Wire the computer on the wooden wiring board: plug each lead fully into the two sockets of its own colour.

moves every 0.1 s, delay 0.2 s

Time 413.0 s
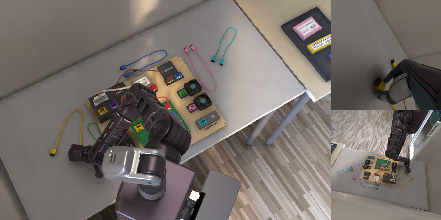C567 R432894368499592539400500497009t513524605i513553606m506537557r492535551l482534546e493815394

R500499503481500500500
R500500503481500499500
R500500502481500500500
R500500502481500500500
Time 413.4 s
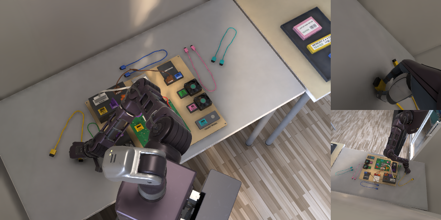C567 R432894368500599516400500498009t512524605i513553606m506537557r492535551l482534546e497812398

R500500502481500500500
R500500502481500500500
R500501502481500500500
R500501502481500500500
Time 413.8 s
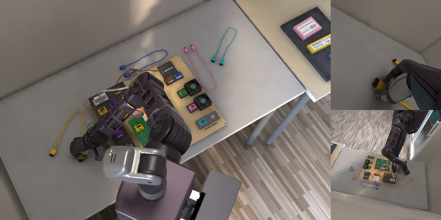C567 R432894368500599489400500498009t512524605i513553606m506537557r492535551l482534546e499808402

R500501502481500500500
R500501501481500499500
R500502501482500499500
R500502502483500500500
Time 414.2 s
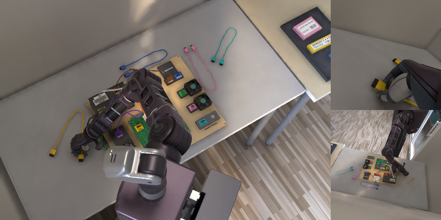C567 R432894369500593462400500499009t512524605i513553606m506537557r492535551l482534546e496805403

R500502501484499500500
R500501500487499500500
R500501500490500500500
hold
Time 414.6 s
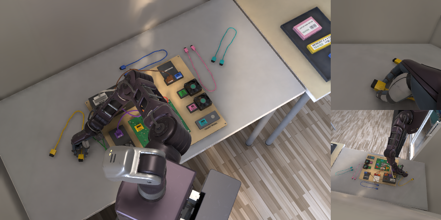C567 R432894369501580440400500498009t513524605i513553606m506537557r492535551l482534546e490805401

hold
R500500498500500500500
hold
R500497499t500508498i501493499
R502486498501500500500t500511497i502490498m500500499r500500499l501500499
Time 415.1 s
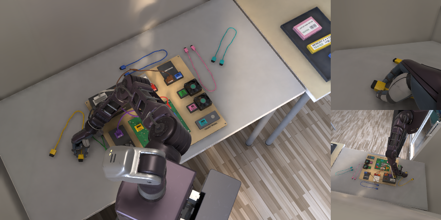C567 R432894369501574433400500498009t513524605i513553606m506537557r492535551l482534546e488807399

R504473497503499501500t500512496m500500498r499500498l500500498
R508462496509498503500i502488496
R512457495515496505500t501514495i502486495m500500498r500501498l500500498
R516459494519495506500t502515495i502483494m500500498l500501498
